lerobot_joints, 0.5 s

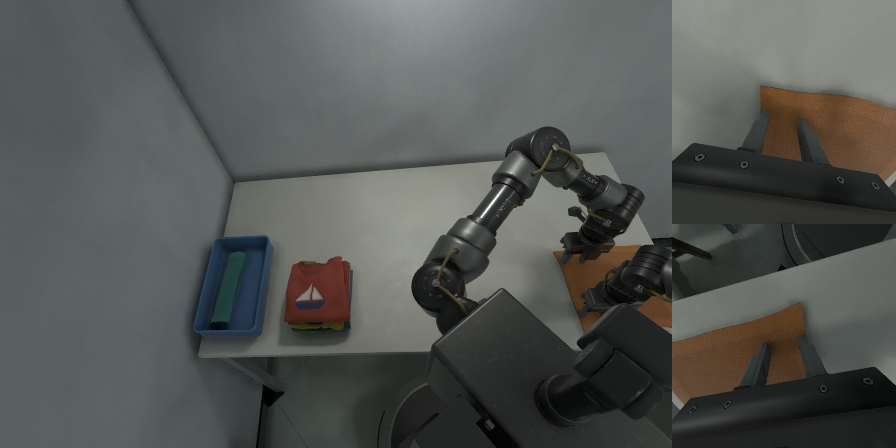R joints 102 -8 -114 94 -63 10 139, 456 38 23, 1 0 -100, -80 60 -1, 38. L joints 106 17 -126 93 -57 13 39, 553 170 23, 0 -1 -100, 80 -60 0, 39. Torso joints 634. Base. Camera -198 77 1074, 22 52 -83, 81 -57 -14
{"right_j1.pos": 102.4, "right_j2.pos": -8.4, "right_j3.pos": -114.5, "right_j4.pos": 93.6, "right_j5.pos": -63.3, "right_j6.pos": 10.3, "right_j7.pos": 138.8, "right_grip.pos": 35, "left_j1.pos": 105.6, "left_j2.pos": 16.5, "left_j3.pos": -126.0, "left_j4.pos": 93.3, "left_j5.pos": -57.5, "left_j6.pos": 13.3, "left_j7.pos": 39.2, "left_grip.pos": 35, "t1.pos": 633.6, "forward.pos": 0.0, "left.pos": 0.0, "turn_left.pos": 0.0}

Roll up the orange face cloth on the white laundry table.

{"right_j1.pos": 101.7, "right_j2.pos": -8.5, "right_j3.pos": -114.9, "right_j4.pos": 93.2, "right_j5.pos": -63.0, "right_j6.pos": 9.8, "right_j7.pos": 138.5, "right_grip.pos": 35, "left_j1.pos": 104.9, "left_j2.pos": 16.3, "left_j3.pos": -126.2, "left_j4.pos": 92.7, "left_j5.pos": -57.2, "left_j6.pos": 13.0, "left_j7.pos": 38.9, "left_grip.pos": 35, "t1.pos": 633.6, "forward.pos": 0.0, "left.pos": 0.0, "turn_left.pos": 0.0}
